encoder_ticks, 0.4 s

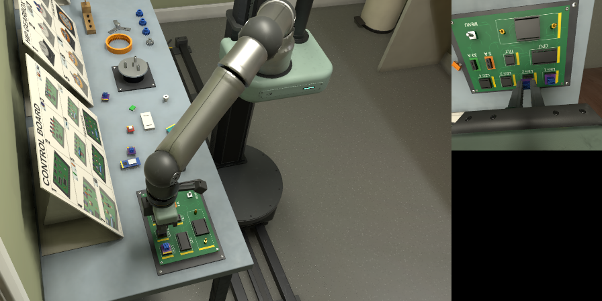R joints 31 59 -24 66 24 60 34, 517 -457 51, 0 0 -100, 100 -1 -1, 13. Torso joints 530. Base. Camera 1128 -618 1087, -59 29 -76, 31 94 11
2401,2719,1770,2800,2322,2730,2429,13,530,0,0,2048

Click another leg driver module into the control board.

2402,2722,1771,2798,2322,2727,2429,0,530,0,0,2048
